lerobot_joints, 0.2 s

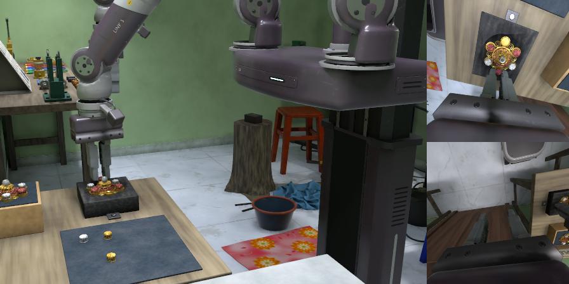R joints 20 23 17 110 0 29 -20, 399 -311 993, 1 0 -100, 0 100 0, 45. L joints -32 57 25 59 0 40 -54, 478 -75 854, -1 0 -100, 100 8 -1, 13. Torso joints 769. Base. Camera 631 869 1180, -38 -88 -27, -92 40 0
{"right_j1.pos": 19.7, "right_j2.pos": 23.3, "right_j3.pos": 17.4, "right_j4.pos": 109.6, "right_j5.pos": 0.1, "right_j6.pos": 29.2, "right_j7.pos": -19.8, "right_grip.pos": 48, "left_j1.pos": -32.1, "left_j2.pos": 57.2, "left_j3.pos": 24.8, "left_j4.pos": 58.6, "left_j5.pos": 0.3, "left_j6.pos": 39.7, "left_j7.pos": -53.7, "left_grip.pos": 14, "t1.pos": 768.8, "forward.pos": 0.0, "left.pos": 0.0, "turn_left.pos": 0.0}

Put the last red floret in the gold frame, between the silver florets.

{"right_j1.pos": 19.7, "right_j2.pos": 23.3, "right_j3.pos": 17.4, "right_j4.pos": 109.6, "right_j5.pos": 0.1, "right_j6.pos": 29.2, "right_j7.pos": -19.8, "right_grip.pos": 48, "left_j1.pos": -32.1, "left_j2.pos": 57.5, "left_j3.pos": 24.8, "left_j4.pos": 58.4, "left_j5.pos": 0.3, "left_j6.pos": 39.6, "left_j7.pos": -53.8, "left_grip.pos": 12, "t1.pos": 768.8, "forward.pos": -0.2, "left.pos": 0.1, "turn_left.pos": 0.0}
